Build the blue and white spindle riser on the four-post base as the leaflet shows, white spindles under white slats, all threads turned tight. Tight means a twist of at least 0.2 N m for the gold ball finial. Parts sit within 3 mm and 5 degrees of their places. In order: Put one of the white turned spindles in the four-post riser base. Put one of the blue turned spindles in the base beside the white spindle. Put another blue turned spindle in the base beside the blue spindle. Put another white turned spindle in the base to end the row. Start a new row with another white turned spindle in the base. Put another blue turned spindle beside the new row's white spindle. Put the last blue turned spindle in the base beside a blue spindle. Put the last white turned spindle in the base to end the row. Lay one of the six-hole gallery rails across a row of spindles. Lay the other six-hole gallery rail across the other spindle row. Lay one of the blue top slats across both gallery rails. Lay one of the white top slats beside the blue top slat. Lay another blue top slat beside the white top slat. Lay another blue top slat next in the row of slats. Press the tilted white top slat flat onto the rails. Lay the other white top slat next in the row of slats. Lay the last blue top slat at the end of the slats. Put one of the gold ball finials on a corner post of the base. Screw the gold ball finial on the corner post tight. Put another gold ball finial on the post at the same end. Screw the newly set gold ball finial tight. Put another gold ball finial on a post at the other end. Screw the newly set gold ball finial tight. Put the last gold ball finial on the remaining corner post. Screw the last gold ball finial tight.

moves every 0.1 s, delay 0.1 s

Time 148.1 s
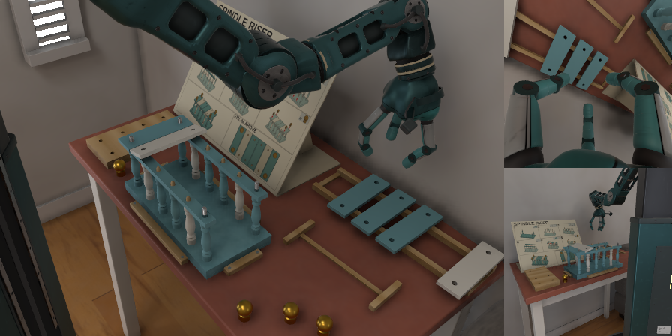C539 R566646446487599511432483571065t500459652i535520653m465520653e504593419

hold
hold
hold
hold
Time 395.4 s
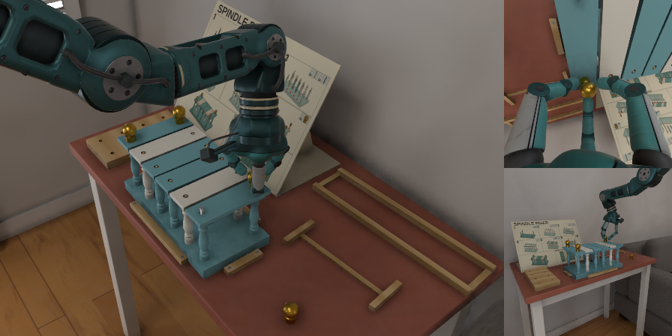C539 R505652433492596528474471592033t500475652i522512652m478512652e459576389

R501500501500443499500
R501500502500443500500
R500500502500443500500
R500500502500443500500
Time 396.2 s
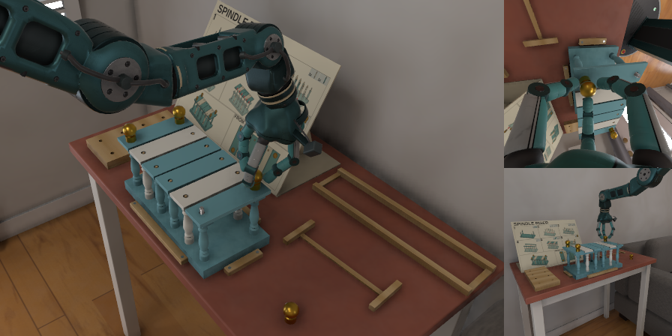C539 R505652434472596495405472483033t500475652i522512652m478512652e459577388

hold
R500500500
Rt500502500i499499500m502499500
Rt500504500i497498500m504498500
Rt500504500
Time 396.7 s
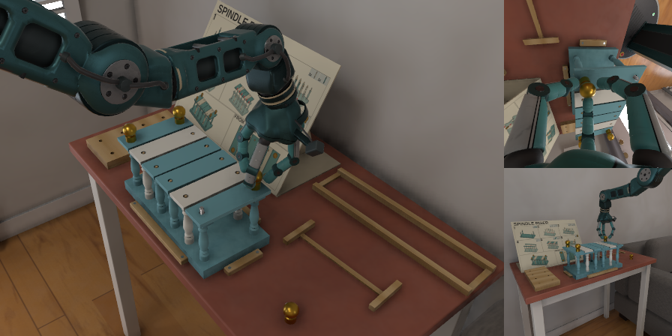C539 R505652433472596495406472483032t500476652i521512652m479512652e459577388

R500499500t500504500i497498500m504498500
Rt500502500i497498500m504498500
R500500500500501500500t500499500i497498500m504497500
R500500500500504500500t500501499i499500499m502499499
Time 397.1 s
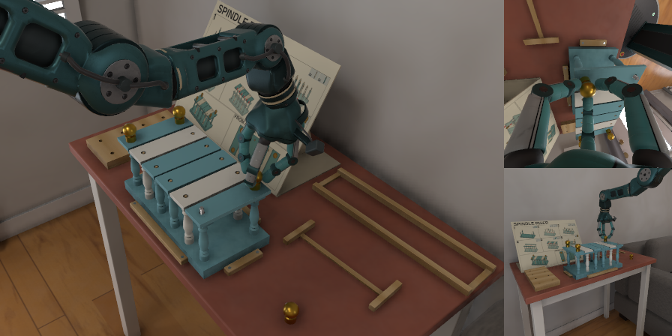C539 R506652433472596495406472483025t500479653i518511652m482510653e459577388

R500500499500522500500t500506498i495497498m506496497
R500500498500542500500t500510496i489494494m511493493
R500500497500553500500t500512495i487492493m514492492
R499500497500555500500
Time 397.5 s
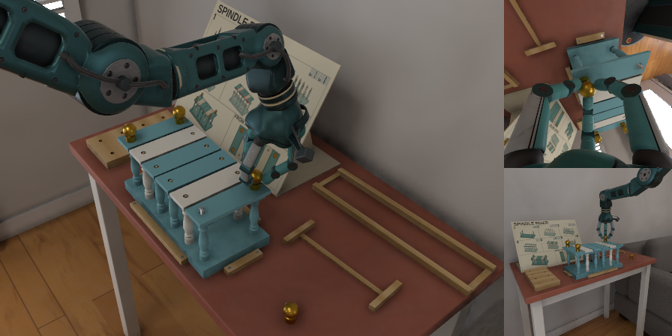C539 R505652433473596507407472523023t500480652i517510652m484509652e459577388

R498499498500554500500i488493494
R498499498499554500500
R498499498499554501500
R497499499500554501500
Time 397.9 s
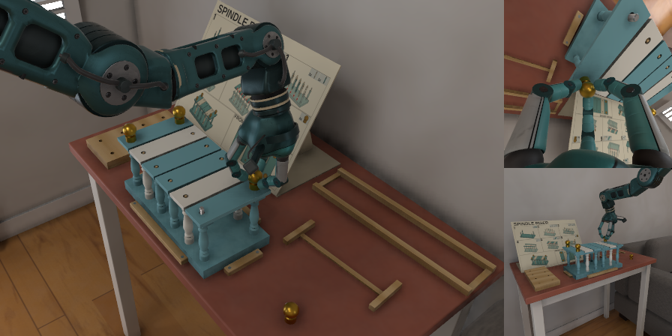C539 R505652433487596525453472584022t500480652i517510651m484509652e459577388

R497499499500554500500
R497499499500555500500
R497499500500555501500
R497499501500554501500
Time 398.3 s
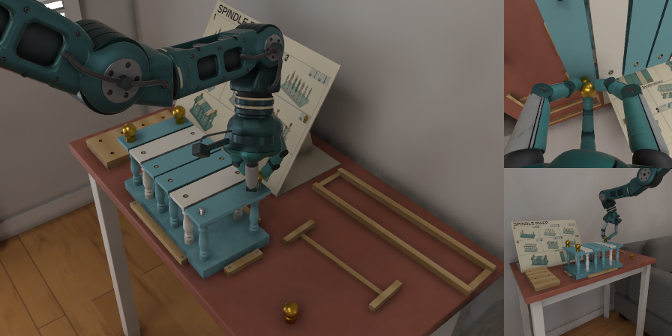C539 R505652433509596527529471591022t500480652i517510651m484509652e459576389

R497499501500554501500
R498499501501554500500
R498499502501554500500
R498499502501554500500
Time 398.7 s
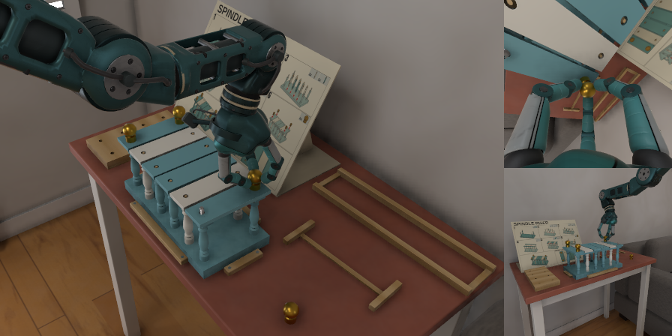C539 R505652433526596512586472543022t500480652i517510651m484509652e459576389

R499499503501555500500
R500499503501555500500
R500499503501555500500
R500499503501551499500
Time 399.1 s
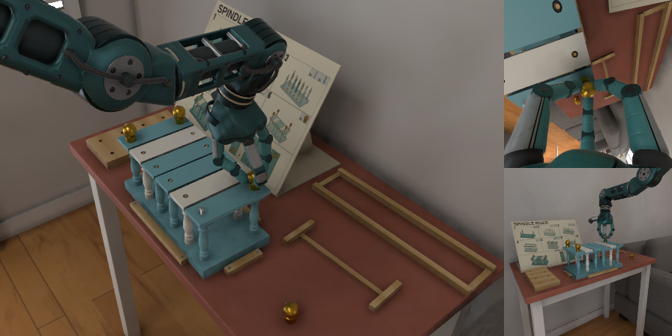C539 R505652433526596489590472467022t500480652i517510652m484509652e460576389

R500499502501532499500
R500499501501512499500
hold
R500499500501501499500
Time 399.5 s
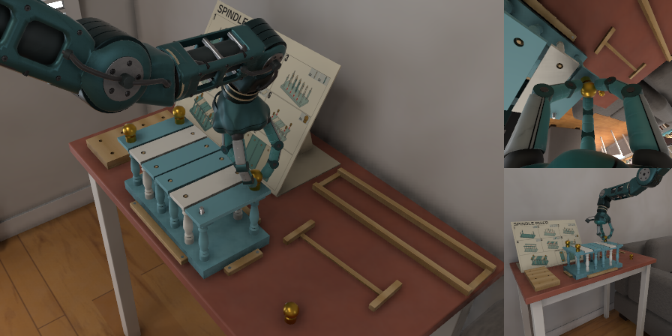C539 R505652434520596480571472436022t500481652i518510652m484509652e459577388

hold
Ri487494494m513494493
R500500501500502500500t500512494i483492491m517492491
R501499501500511500500t500519490i474487484m526487484
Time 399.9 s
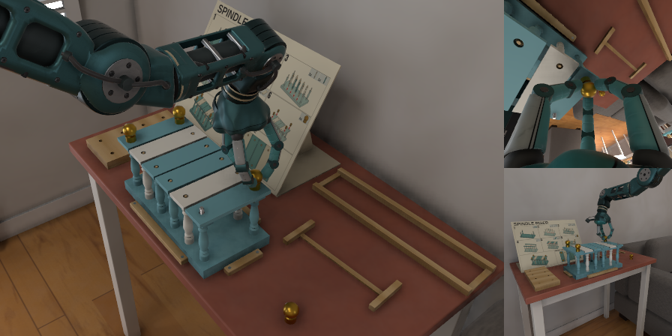C539 R505652434520596481571472435022t500481652i518510652m484509652e459576389

R501499501501520499500t500522488i471485481m529485480
R501499501501525499500i471485481m529485480
R501499501500526499500i471485481m530485480
R501499500500526499500i471485480m530485479
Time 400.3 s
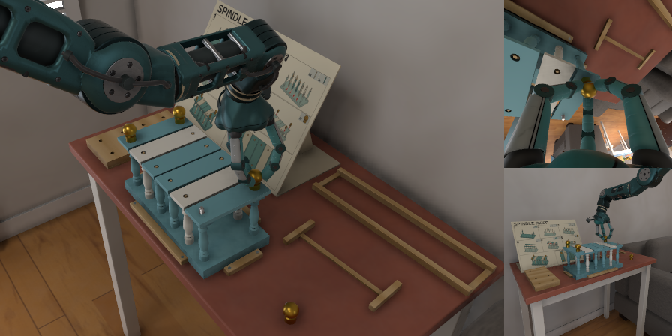C539 R505652434514596476550472418021t500482651i517510651m484509652e460576388

R501499500500526499500i470485481m530485480
R502499500500526499500i471485481m529486480
R502499500500526498500i471486481m529486480
R502499500500526498500i470486481m529486480
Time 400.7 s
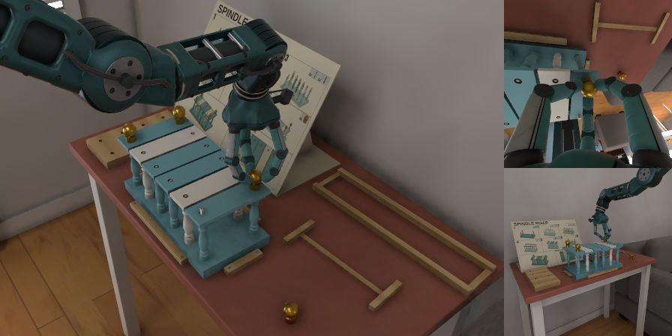C539 R505652434504596472518472406020t500483651i518510651m485509652e459576388

R502499499500527498500i470486481m529487480
R502499499500527499500i470486481m529487480
R502499499500527499500i470486481m529487480
R502499499500527498500t500519489i469485481m530487480
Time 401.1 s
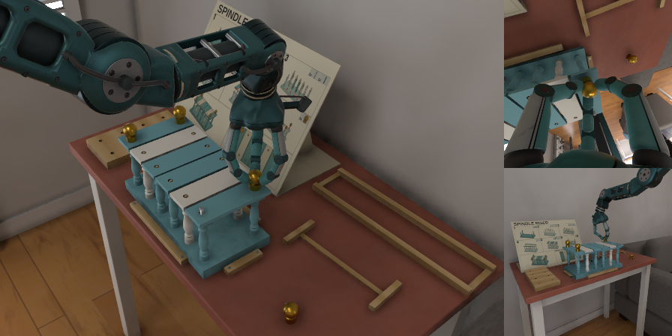C539 R505652434494596472483471406020t500484651i518511651m484509652e459576388

R501499499500527498500t500518490i470486481m531486479
R501499499500527499500i469486481m531487479
R501499498500525499500i469486481m531487479
R500500499500516499500i469486481m532487478
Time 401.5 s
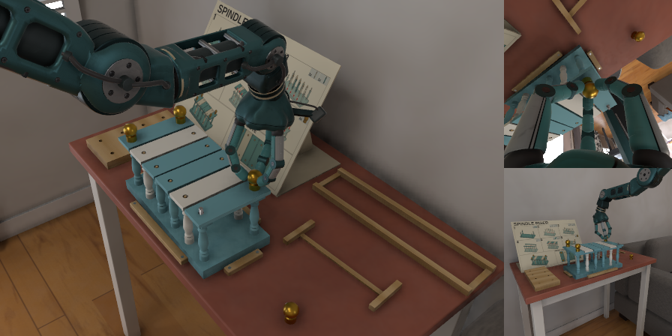C539 R506652434484596476450472418020t500485650i518510651m483510652e459577388

R499500499i469487481m533487478
R498500499499503499500i469487481m533487478
Rt500516491i469488481m533487478
Ri469488481m533487478
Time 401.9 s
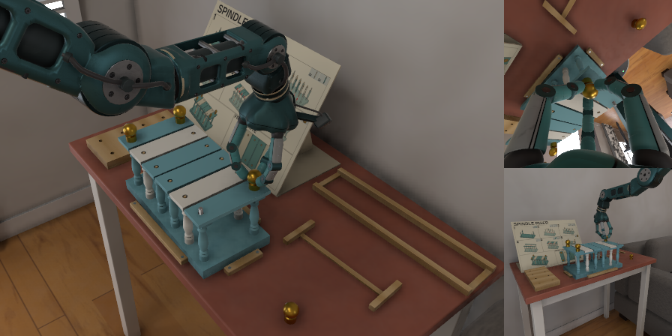C539 R506652434483596477443472423020t500485650i518510651m483510653e459577388

Rt500512494i476490487m526489485
Rt500504498i491497497m510496496
Rt500499500i500500501m499500500
Rt500499500i501500500
R499499499t500500499i501500499m498501500
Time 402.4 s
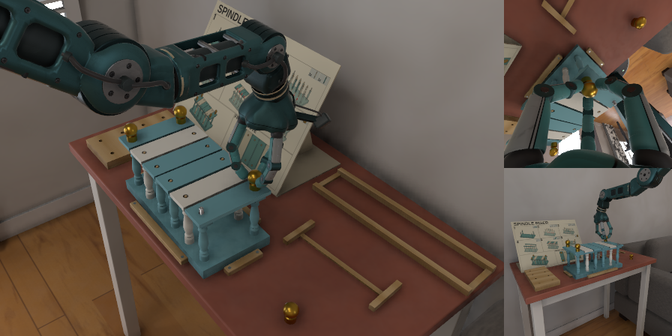C539 R505652434483596478442472423024t500482651i520511653m482510653e459577388

R500495499t500500499i501500499m497502500
R500488499t500496499i504502499m493504500
R501478499t500490500i508505500m491505500
R501471497500498500500t500487501i507504501m493504500
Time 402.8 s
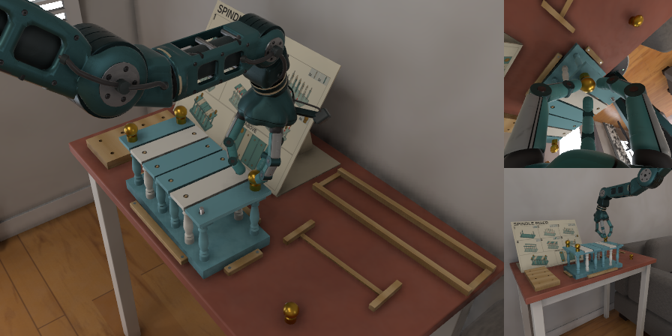C539 R505648434483596477442471424031t500478651i522513652m478513653e458578388

R503471492500493500500t500492502i503502501
R505478486499487500500
R508494477498479501500
R510509469498471501500
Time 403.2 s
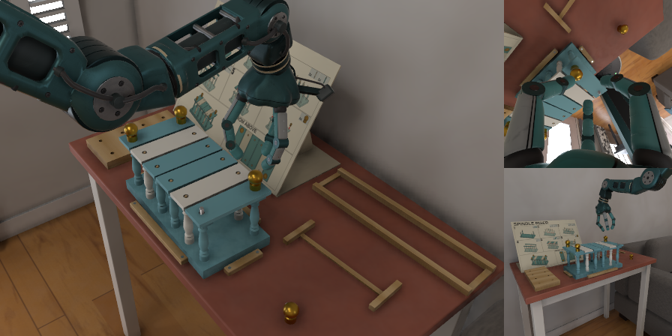C539 R507638428487596474457471414046t500468653i527515653m473516653e458581384

R510522462498466501500
R512529459498463501500
R512533458497461500500
R512533458497460500500
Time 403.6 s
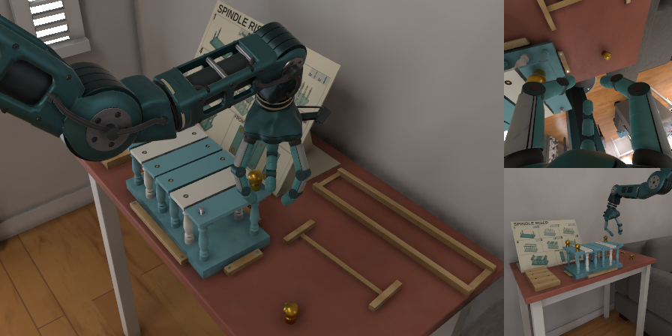C539 R512650410503595468507467406046t500468653i527515653m473516653e458586375

R512532458498460500500
R512531459498460499500
R510529464498460498500
R508525470498461498500
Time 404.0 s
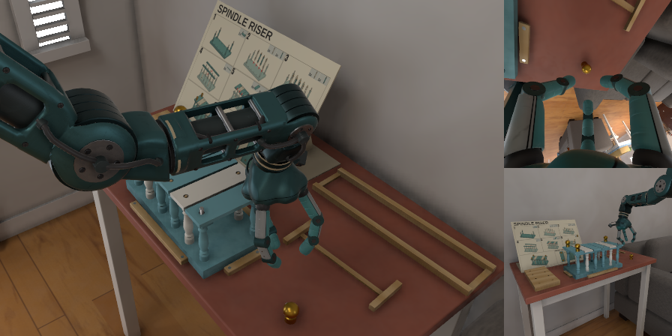C539 R518663393522593472558464427046t500468653i527515653m473516653e458589367

R505520479498461498500
R503516488498461498500
R501512494499460498500
R500509498499460498500
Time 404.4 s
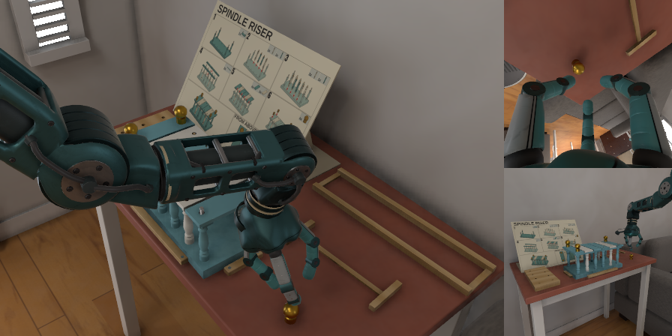C539 R520670387537592488588461472046t500469653i527515653m473516653e456591363

R500509499499461498500
R501509499500461497500
R500509498501461497500
R500509498501462498500
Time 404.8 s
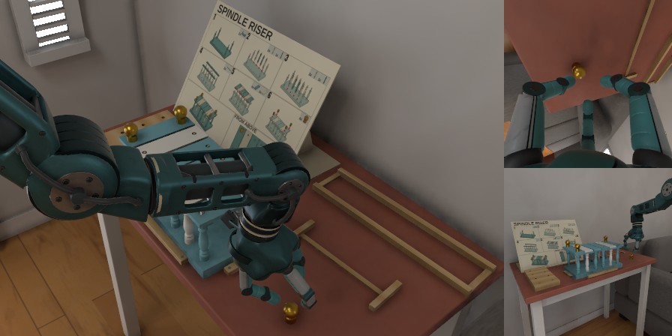C539 R520674387541590512587457525046t500469653i527515653m473516653e454593361

R500507499500467498500
R501505500500473498500
R500504500500481499500
R500503500501488500500
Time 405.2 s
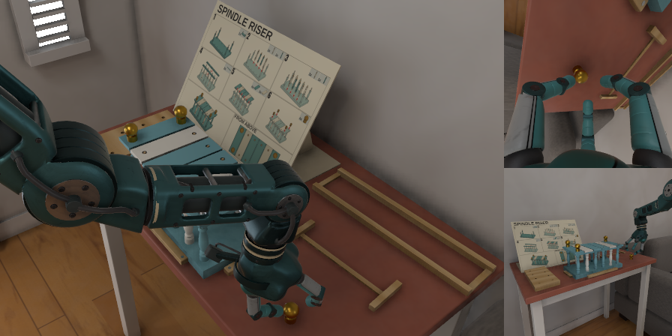C539 R520677387535589528569455557046t500468653i527515653m473516653e455593359

R500502500500494500500
R500500500
R500500501500500500500
R499500500
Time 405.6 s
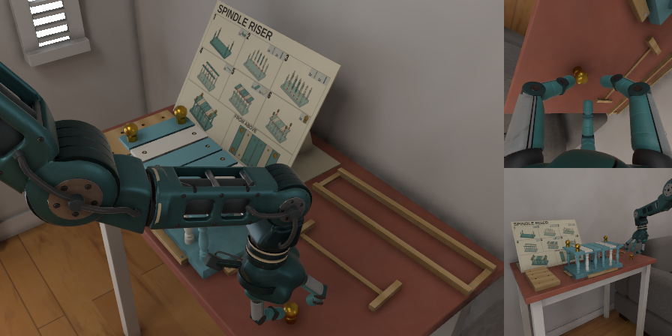C539 R520677387533589530566455561046t500468653i527515653m473516653e455592359

hold
hold
R501504500t500503500i497498500m503498500
R501508500t500505500i495497500m505497500
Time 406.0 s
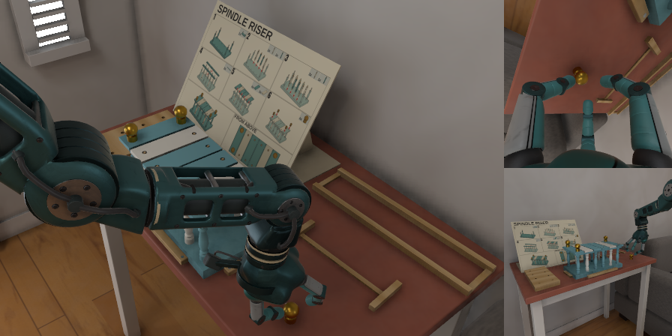C539 R520678387533589530566455560045t500469653i526515653m473516653e456592359

R501513501t500505500
R501517501500500499500t500505500i495497500m505497500
R500515500t500505500i495497500m505497500
R500510500t500505500i495497500m505497500
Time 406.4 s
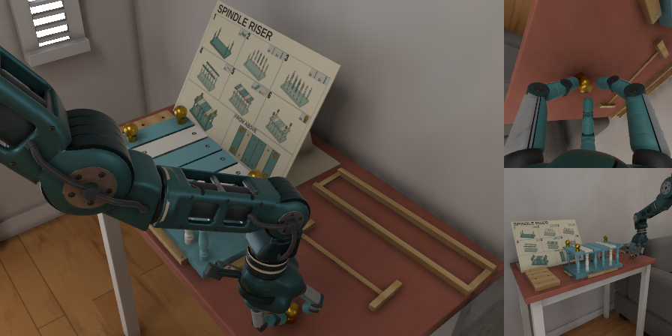C539 R520684387534589531565455561033t500475653i521512653m478513653e459590361

R500505500t500505500i495497500m505497500
Rt500505500i495497500m505497500
Rt500502499i497498498m503498498
Rt500505498i493496496m508496496
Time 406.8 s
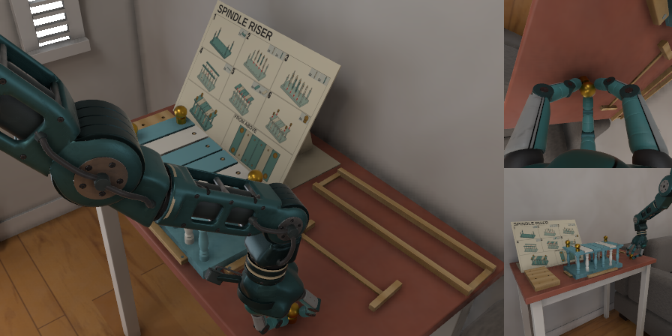C539 R520686387534589531565454560025t500479653i518510654m482510654e462588362

Rt500508495i488493493m512493493
Rt500510495i487492493m513493493
R500495500
R500489500m512493494
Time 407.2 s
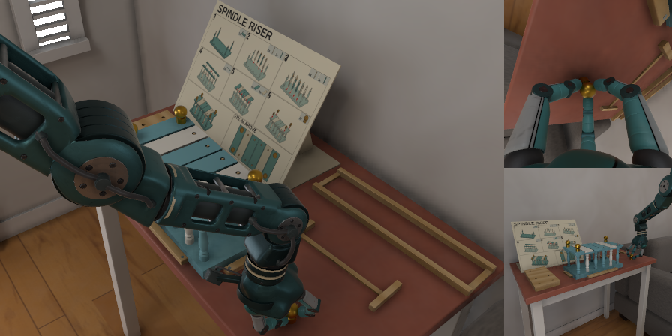C539 R520685387534589530565455560023t500480652i517510652m483510652e461589361

R495483499500497500500
R490478499500492500500
R481477499500485500500
R472479499500478500500
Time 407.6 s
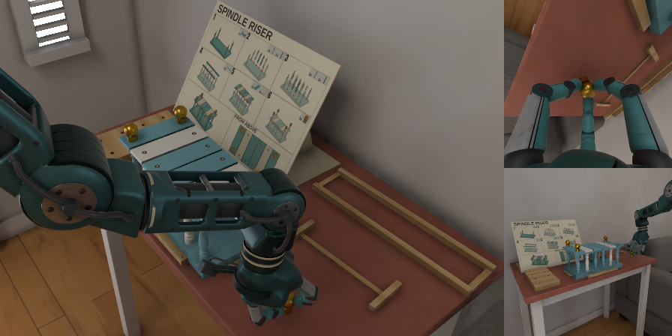C539 R516676387530589534558455568023t500480652i517510652m483510652e450595358

R463484498500471500500
R457489499500466500500
R454492500500464501500
R455493501500463501500
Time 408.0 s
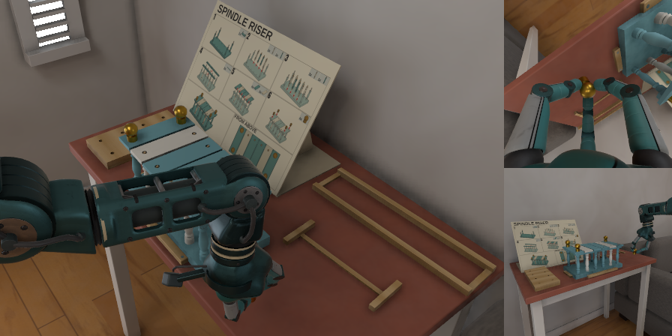C539 R498671387511589544521455587023t500480652i517510652m483510652e435602352

R457493506500463500500
R459493512500463500500
R461492520500464500500
R463492526500464500500
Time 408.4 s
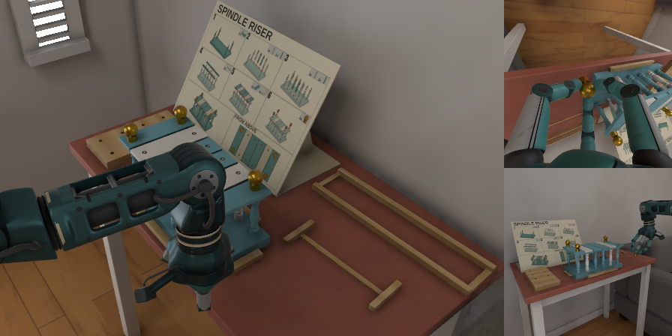C539 R479667392487590542473456585023t500480652i517510652m483510652e425604350

R465493529500463500500
R466494530500464500500
R470500527500468500500
R475506523500474500500
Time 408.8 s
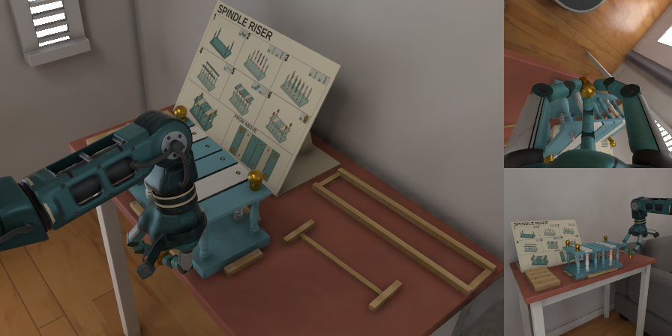C539 R464666404468590529433457560023t500480652i517510652m483510652e423604352

R482512517501481501500
R488515511501488501500
R494515505501494500500
R498512501
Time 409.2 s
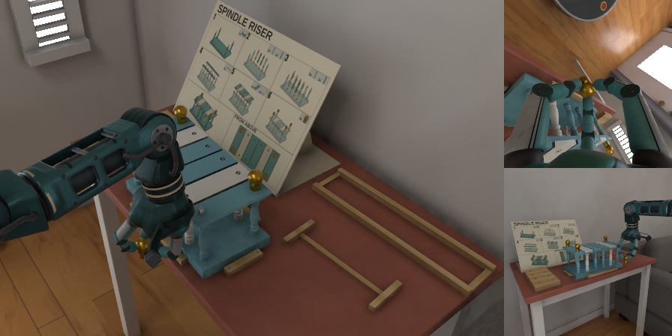C539 R458671409462590522422456545023t500480652i517510652m483510652e423604355

R500506500500500500500
R500502500
hold
hold
hold
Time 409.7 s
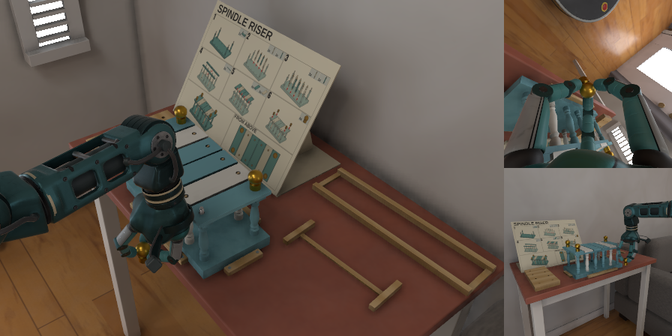C539 R458673409462590522422456545023t500480652i517510652m483510652e423603355

hold
R501499500
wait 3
B500500497
B499500489
B497500477
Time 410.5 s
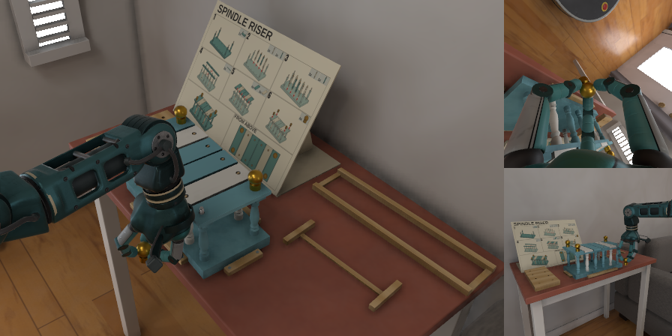C539 R458673409462590522423456545023t500480652i517510652m483510652e423603355

R500500499 B496500465
R500500499 B495500454
B494500444
B492500436
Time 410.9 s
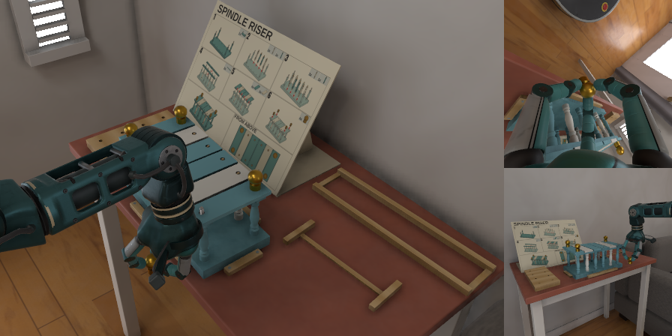C539 R465673399465590527429456556023t500480652i517510652m483510652e423603350

B492501429
R500499499 B491501425
B491501422
B491501421
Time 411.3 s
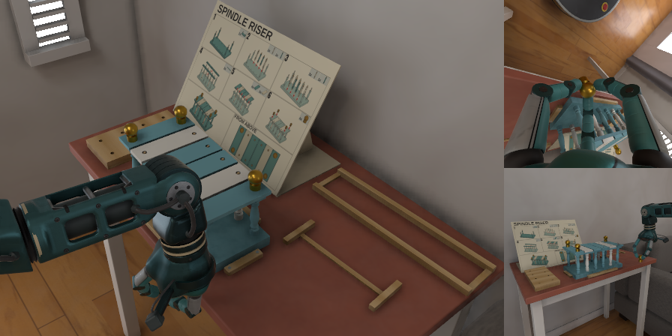C539 R471673384471590533441456568023t500480652i517510652m483510652e421603345

R500500500 B491501422
B491501426
B492501431
B493501437
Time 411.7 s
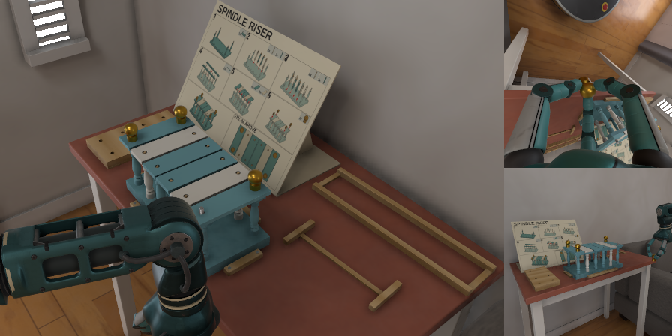C539 R476673363480590539460456581023t500480652i517510652m483510652e417603338

B494500445
B495500455
R500500501 B496500466
B498500478
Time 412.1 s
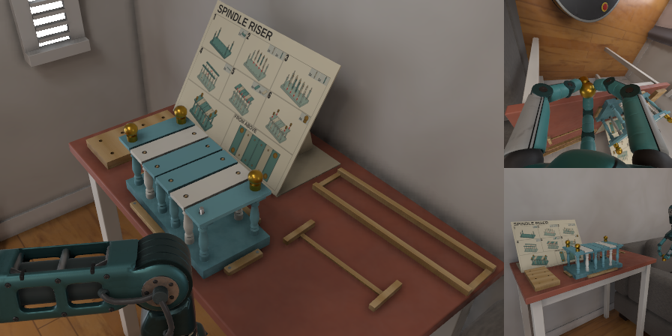C539 R476673351486590542472456585023t500480652i517510652m483510652e414603334

B499500490
hold
hold
R501498505500496500500 B500500500
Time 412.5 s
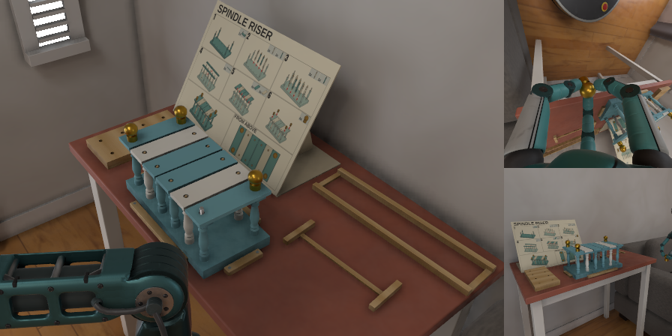C539 R475673350487590542474456586023t500480652i517510652m483510652e413603334

R501495511500491500500
R503490521500484500500
R505486530500477500500
R507482540500469500500
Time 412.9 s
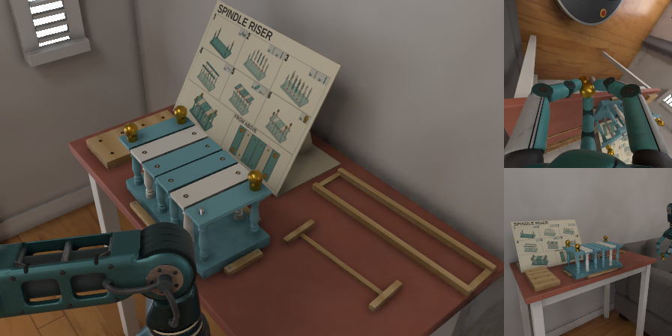C539 R476669358478590538455456578023t500480652i517510652m483510652e417603336

R507480546500464500500
R507478550500461500500
R507478551500461500500
R507477551501461500500
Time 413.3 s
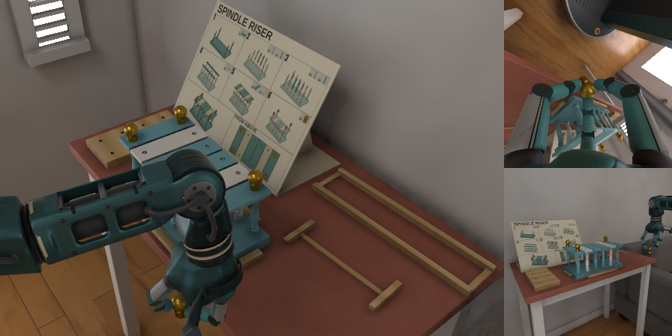C539 R479660378461590519420457542023t500480652i517510652m483510652e427599346

R506477551501461500500
R506478551501461500500
R506478551501461499500
R506480549501462499500
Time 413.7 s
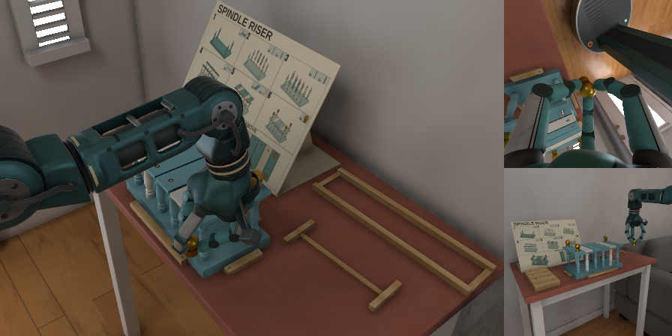C539 R481651400457590495410457490023t500480652i517510652m483510652e437590361

R505484545501465500500
R504491536500472500500
R503496526501480499500
R502501516501488499500
